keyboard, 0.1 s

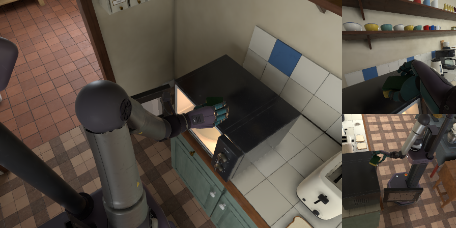R 148 682 534, 51 48 71, 84 -47 -28, 59, tips 20 11 125, 21 87 126, 4 83 125, -13 84 122, -28 90 109. Camera 1042, -1 81 59, 100 2 0

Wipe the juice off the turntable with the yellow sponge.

> a22 r9 w1 e1 j1 x4
